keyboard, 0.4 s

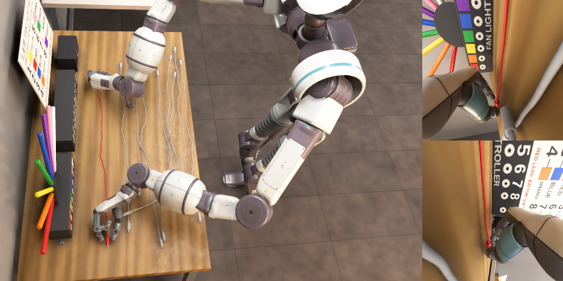R -281 1587 1278, -23 50 83, -97 -12 -20, 9, tips 21 37 154, 23 79 155, 8 54 93. L -151 1586 526, 6 51 -86, 98 13 14, 9, tips 22 -37 154, 24 -78 155, 8 -55 93. Base. Camera 1608, 13 85 52, 99 -15 0

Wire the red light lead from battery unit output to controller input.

R> f7 x1 thumb 1 1 0 L> d1 f6 w1
